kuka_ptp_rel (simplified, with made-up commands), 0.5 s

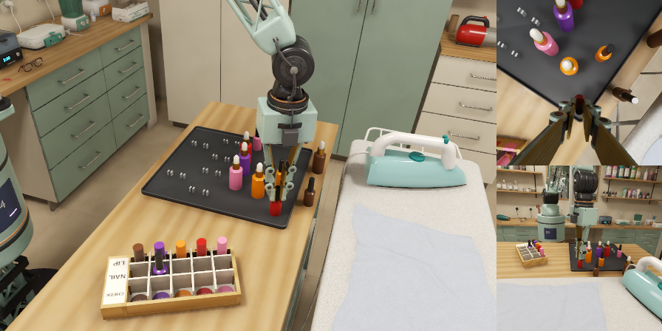R joints -16 45 98 0 37 -100, 808 226 83, 0 0 -100, 90 44 -1, 15. Torso joints 148. Camera 956 -569 729, -22 78 -58, 95 30 4

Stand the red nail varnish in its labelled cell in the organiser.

PTP_REL {A1 1.59, A2 -4.93, A3 1.06, A4 0.04, A5 3.86, A6 -1.63}
GRIP(9.1)
